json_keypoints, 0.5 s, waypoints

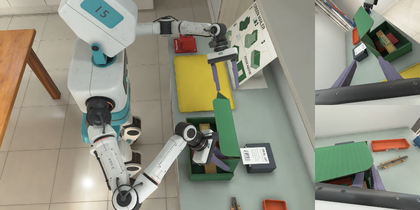R 540 -385 185, 65 -26 -71, -39 -92 -2, 17. L 598 -42 236, 14 -80 -58, -87 18 -46, 75. Base. Camera 288 -706 1179, -1 53 -85, 100 -4 -4
{"right": {"points": [461.9, -353.6, 270.8, 547.4, -367.6, 185.7, 532.8, -401.8, 184.8]}, "left": {"points": [581.3, 54.7, 306.3, 556.5, -33.0, 214.9, 639.2, -50.1, 258.1]}, "base": [0.0, 0.0, 0.000]}

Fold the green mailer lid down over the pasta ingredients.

{"right": {"points": [462.0, -353.5, 270.6, 547.5, -367.6, 185.5, 533.0, -401.6, 184.6]}, "left": {"points": [590.4, 45.9, 307.9, 562.1, -37.3, 213.4, 639.2, -64.2, 261.6]}, "base": [0.0, 0.1, 0.000]}
